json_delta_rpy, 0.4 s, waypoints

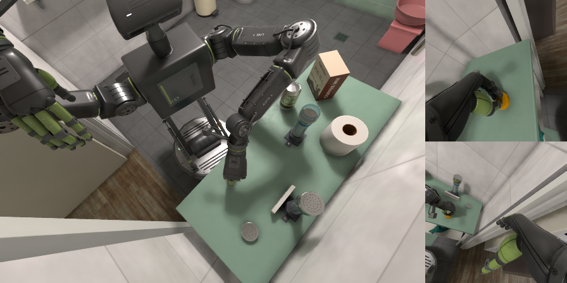R 277 -258 450, 0 0 -100, 100 0 0, 96, tips 15 -12 123, 21 106 124, 4 106 125, -13 107 122, -28 104 102. L 457 -24 35, 0 -1 -100, -73 68 -1, 3, tips 15 -38 124, 24 -55 125, 6 -57 125, -10 -40 63, -21 -39 57. Camera 615 -92 743, -40 10 -91, 52 84 -14

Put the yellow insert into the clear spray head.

{"right": {"position": {"x": -0.4, "y": 0.7, "z": 0.2}, "rotation": {"roll": -0.1, "pitch": 0.0, "yaw": -0.6}}, "left": {"position": {"x": 0.2, "y": 5.5, "z": 37.2}, "rotation": {"roll": 0.1, "pitch": -0.2, "yaw": -0.5}, "grip": 0.00, "thumb": {"thumb_x": 0.9, "thumb_y": -10.3, "thumb_z": -3.4}, "index": {"index_x": -1.3, "index_y": 5.1, "index_z": -1.9}, "middle": {"middle_x": -0.6, "middle_y": 6.1, "middle_z": -2.1}, "ring": {"ring_x": 0.1, "ring_y": -0.1, "ring_z": -4.5}, "little": {"little_x": 0.2, "little_y": -0.1, "little_z": -3.0}}}
